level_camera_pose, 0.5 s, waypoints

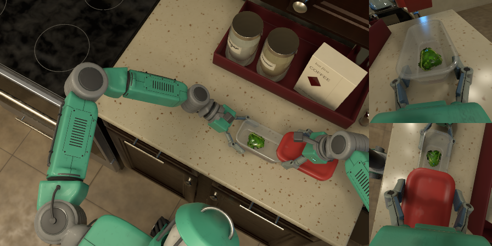R 326 1175 363, -40 88 24, 49 -2 87, 97. L 213 1268 428, 80 39 -45, -49 -1 -87, 87. Base. Camera 1287, 1 94 35, 100 -1 0
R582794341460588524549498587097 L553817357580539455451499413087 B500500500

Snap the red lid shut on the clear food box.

R561794352467591524549495587088 L553817357580539455451500413074
